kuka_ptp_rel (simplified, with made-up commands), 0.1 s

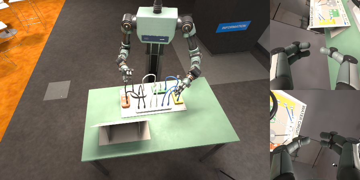R joints -14 11 128 51 -31 -59, 534 -161 364, 90 44 -1, -17 36 92, 23, tips 0 -20 129, 12 19 131, -12 20 131. L joints -3 27 116 62 -45 -16, 569 202 304, 77 -56 -31, -41 -6 -91, 23, tips 0 21 129, 12 -19 130, -12 -19 130. Torso joints 831. Base. Camera 1254 48 1188, -61 -13 -78, -17 99 -4

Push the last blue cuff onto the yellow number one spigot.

L: PTP_REL {A1 -1.52, A2 -3.38, A3 2.81, A4 -4.02, A5 1.27, A6 -1.94}
L: GRIP(23.4)
